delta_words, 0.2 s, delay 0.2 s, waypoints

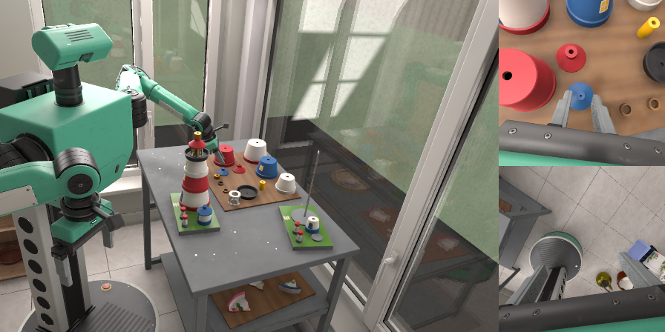R -266 588 584, 0 100 0, -37 0 -93, 110. L -35 865 1550, 50 87 4, 9 0 -100, 30. Base. Camera 945, 5 50 87, 99 -11 0

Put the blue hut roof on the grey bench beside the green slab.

R right 0 tipaway 0 L right 7 down 18 tipaway 0 B500500500
